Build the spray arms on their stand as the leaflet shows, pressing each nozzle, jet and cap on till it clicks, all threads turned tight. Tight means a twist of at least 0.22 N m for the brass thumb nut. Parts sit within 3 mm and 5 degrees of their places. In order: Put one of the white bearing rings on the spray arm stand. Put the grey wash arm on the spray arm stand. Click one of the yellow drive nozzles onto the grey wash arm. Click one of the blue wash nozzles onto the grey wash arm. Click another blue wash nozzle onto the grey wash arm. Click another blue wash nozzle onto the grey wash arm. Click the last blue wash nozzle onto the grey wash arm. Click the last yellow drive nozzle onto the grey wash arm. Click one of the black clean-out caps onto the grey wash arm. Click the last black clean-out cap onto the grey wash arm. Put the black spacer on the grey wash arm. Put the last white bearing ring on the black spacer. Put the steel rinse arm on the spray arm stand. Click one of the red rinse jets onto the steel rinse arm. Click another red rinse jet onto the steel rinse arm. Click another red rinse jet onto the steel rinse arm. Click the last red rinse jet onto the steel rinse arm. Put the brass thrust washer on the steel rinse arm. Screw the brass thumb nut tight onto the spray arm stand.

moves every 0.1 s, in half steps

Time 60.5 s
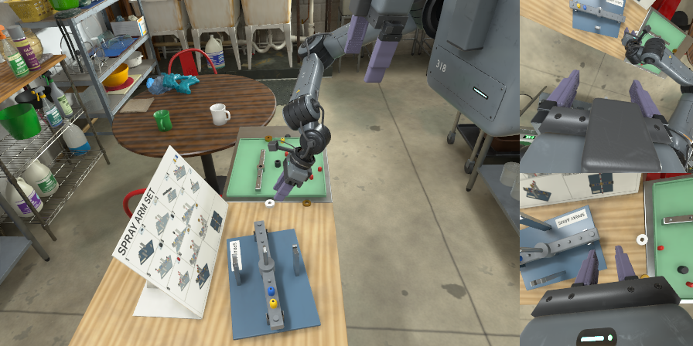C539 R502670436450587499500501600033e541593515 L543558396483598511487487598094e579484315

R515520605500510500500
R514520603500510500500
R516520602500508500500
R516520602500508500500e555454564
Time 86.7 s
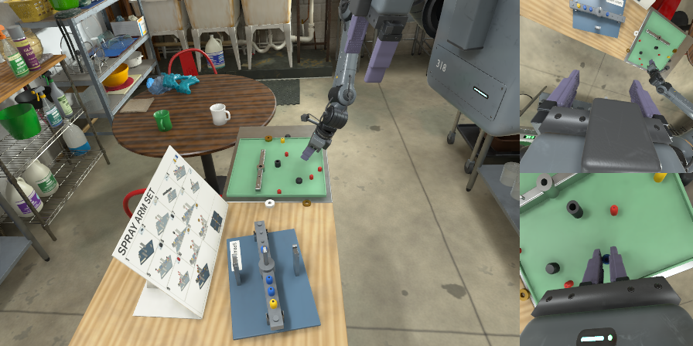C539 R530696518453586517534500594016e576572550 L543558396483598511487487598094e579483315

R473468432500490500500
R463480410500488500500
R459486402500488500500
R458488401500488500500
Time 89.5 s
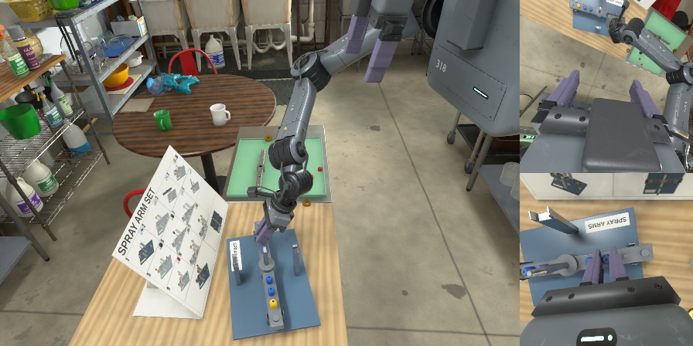C539 R487687409450587493487501599016e532599487 L543558396483598511487487598094e579483315

R501510502
R500512500
R503514500
hold
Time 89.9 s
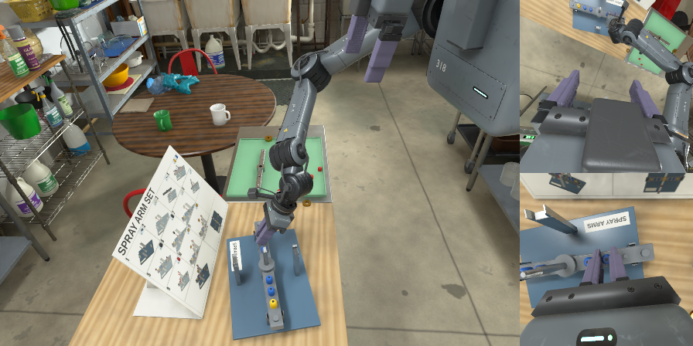C539 R487688409450586493488501599016e532599487 L543558396483598511487487598094e579483315

hold
hold
R504516502
R506522505
R509528505
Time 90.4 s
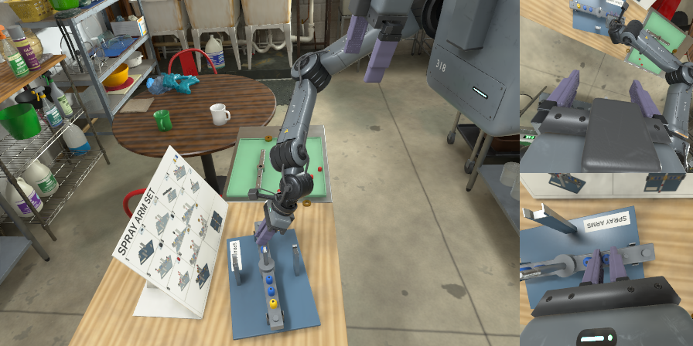C539 R487689409449586493488501599016e532599487 L543558396483598511487487598094e579483315

R511530507
R512528509
R511526507
R508516504
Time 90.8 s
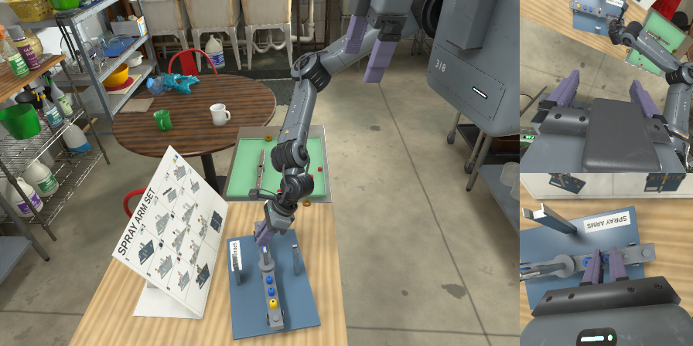C539 R487689409449586493488501599016e532599487 L543558396483598511487487598094e579483315

R503504500
R503502500
hold
R503500500
hold
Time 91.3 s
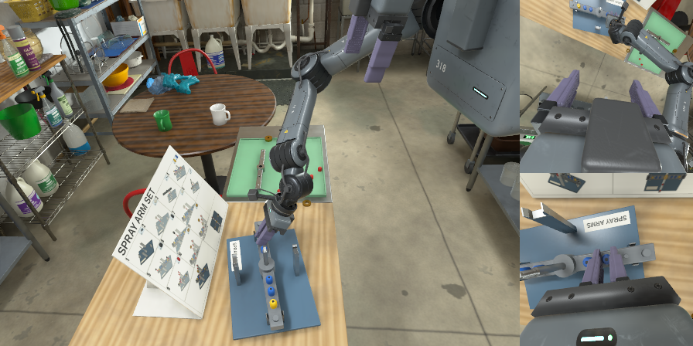C539 R487689409450586493487501599016e532599487 L543558396483598511487487598094e579483315

R503500500500500500510
R503500500500500500507
hold
hold
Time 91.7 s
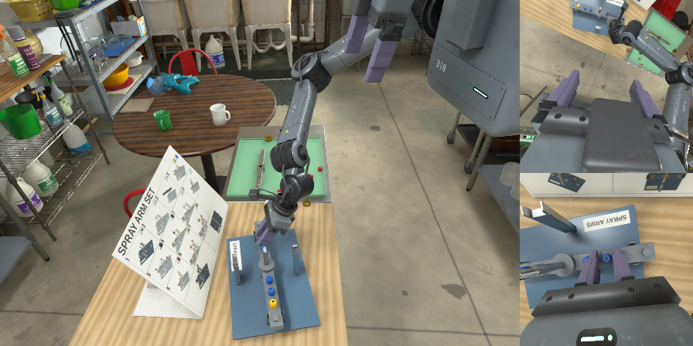C539 R487689409450586493487501599026e532599487 L543558396483598511487487598094e579483315

hold
hold
hold
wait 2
R500480503
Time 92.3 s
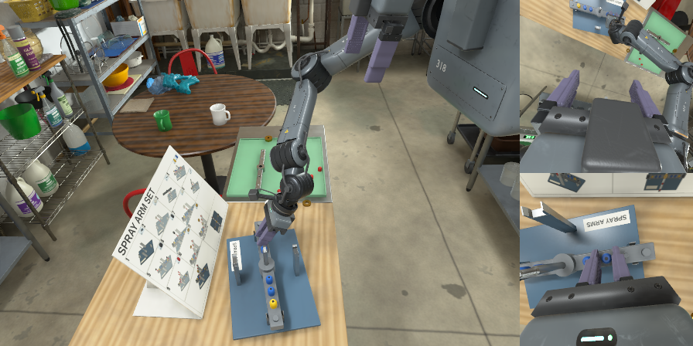C539 R487689409450586493487501599023e532599487 L543558396483598511487487598094e579483315

R500458510
R503446533
R507450555500502500510
R508470559502512499500
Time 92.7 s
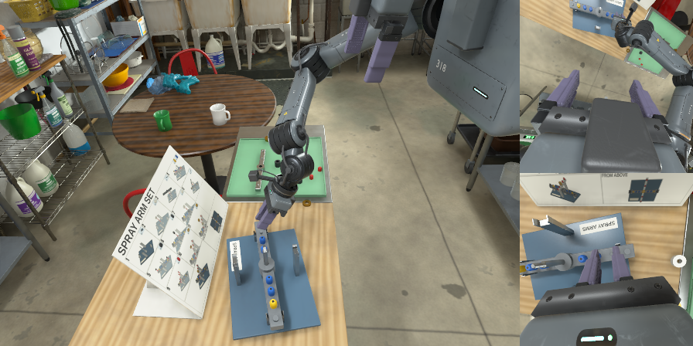C539 R488678418450586494489501599023e533596495 L543558396483598511487487598094e579483315

R507492555502524499500
R510504568500528500500
R512508594500528500500
R515510607500528500500
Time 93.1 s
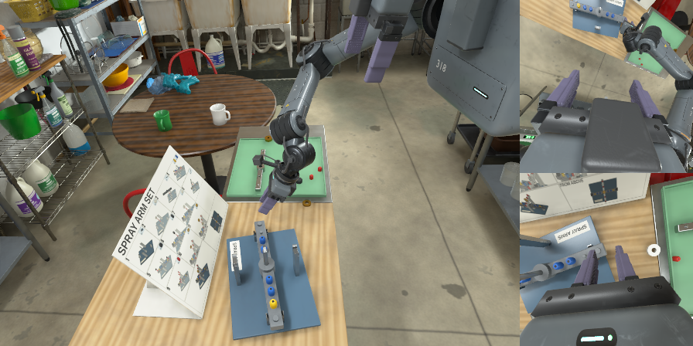C539 R490678432450586503507501600033e537597504 L543558396483598511487487598094e579483315

R515508605500528500500
R517508603500528500500
R515508605500528500500e531482557
R515508605502526499500
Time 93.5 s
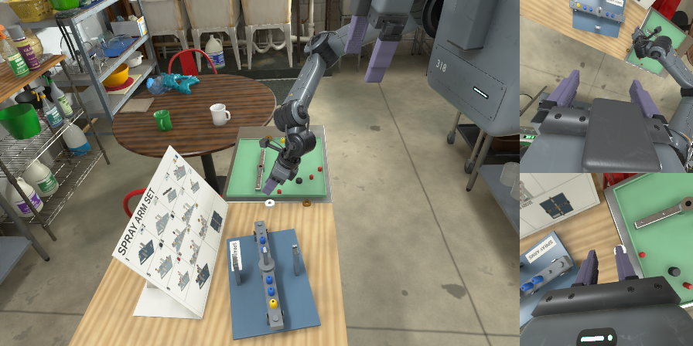C539 R494680458452586515531501595033e545594518 L543558396483598511487487598094e579483315

R515508605502526499500
R515508605500528500500
R517508603500528500500
R517508603500526500500
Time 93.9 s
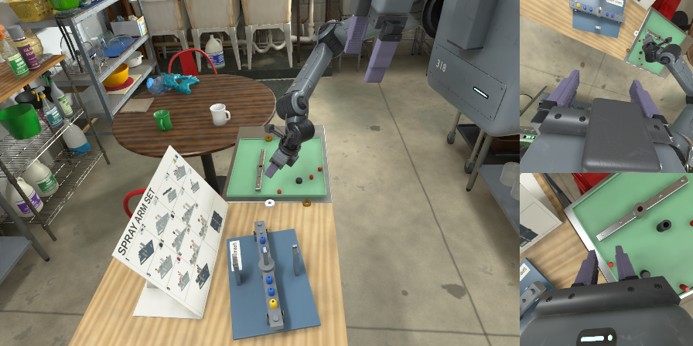C539 R498682481456586524550501587033e553590530 L543558396483598511487487598094e579483315

R517508603500526500500
R517506606500528500500
R515506605500528500500
R517508603500526500500
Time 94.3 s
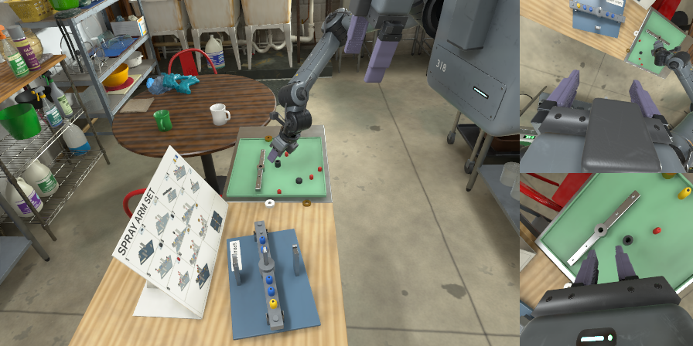C539 R501683504462587533566501575033e561584539 L543558396483598511487487598094e579483315

R519508602500526500500
R518506605502528499500
R517508603502528499500
R517508603500526500500
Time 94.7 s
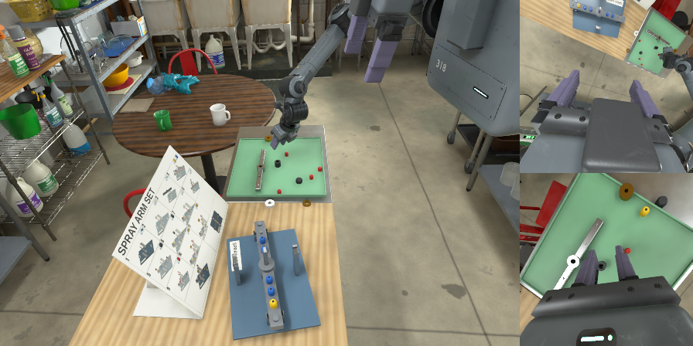C539 R504685524469586540579500561033e568579544 L543558396483598511487487598094e579483315

R520506604500526500500
R520506604500528500500
R516508599500526500500e509482508
R515508587500526500500
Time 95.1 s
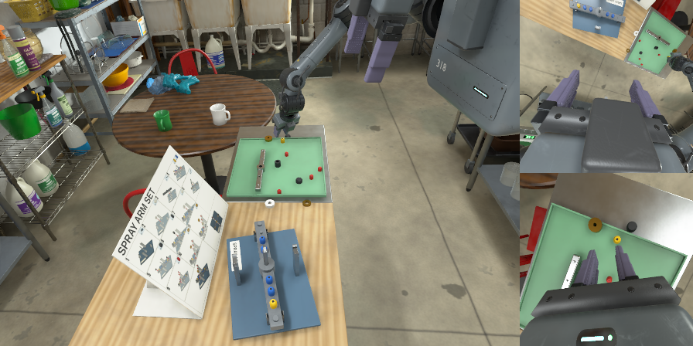C539 R509687549479587545591500542033e572575547 L543558396483598511487487598094e579483315

R511508570500522500500
R510524545500512500500
R505534526
R503524510
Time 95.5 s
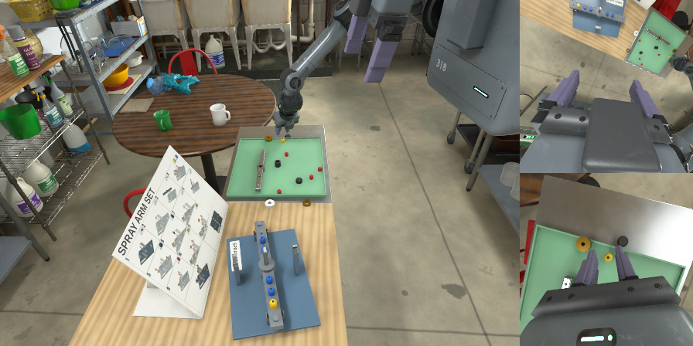C539 R510692558482587547594500534033e572576547 L543558396483598511487487598094e578483315

R501508502500500500500
R500500500
hold
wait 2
R497518500
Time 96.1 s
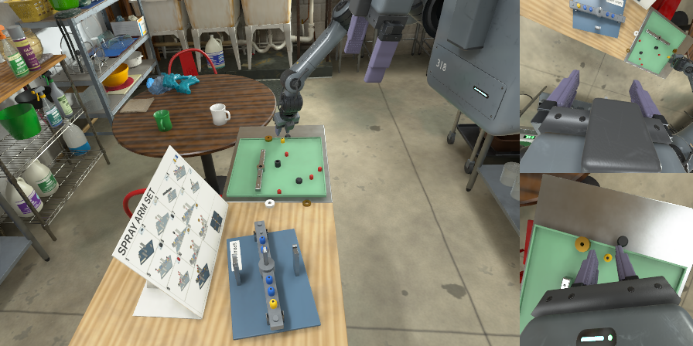C539 R510692559482587547594501534033e572576547 L543558396483598511487487598094e578483315

R497536500
R499542498
R500538500
R501526502
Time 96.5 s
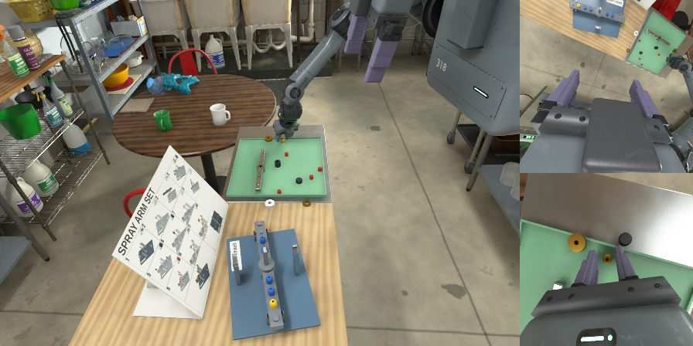C539 R510701559483587547594500534033e569582544 L543558396483598511487487598094e578483315

R500512500
R500504500
hold
hold
R499500498500500500467
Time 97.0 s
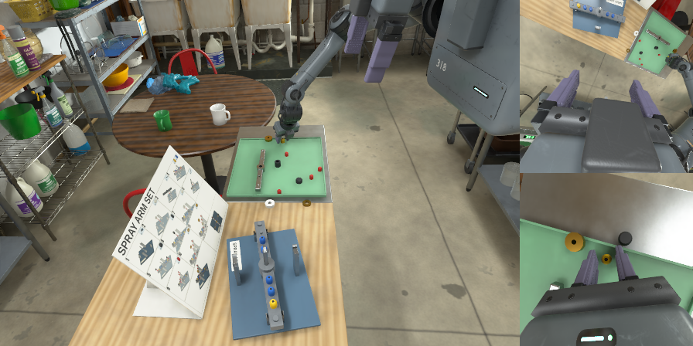C539 R510702559482587547594500534033e569583543 L543558396483598511487487598094e578483315

hold
hold
hold
hold
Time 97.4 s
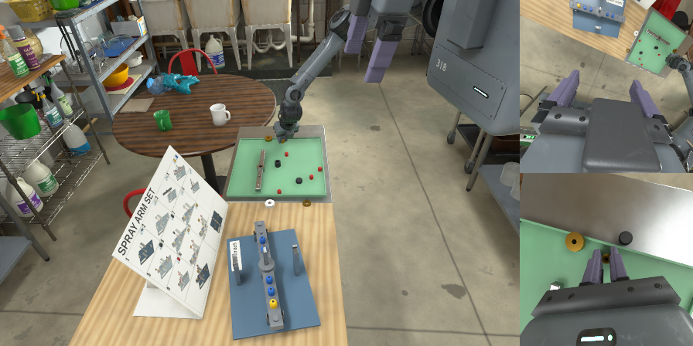C539 R510702558483587547594500534017e569583543 L543558396483598511487487598094e578483315

hold
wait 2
R499476496
R497456487
R492458471500492500500
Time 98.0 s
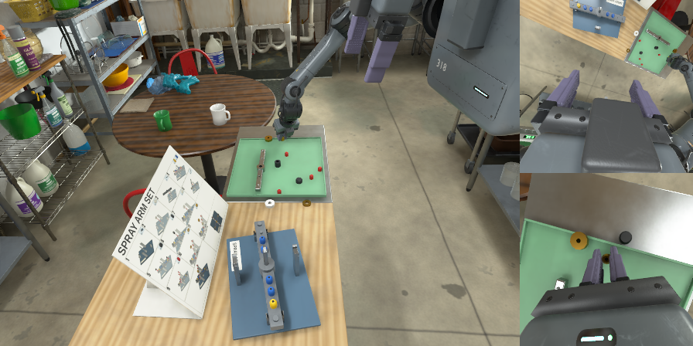C539 R510697557482586547594501534017e570580545 L543558396483598511487487598094e578483315

R489474447500484500500
R486484420500476500500
R481488401500472500500
R479490392500470500500
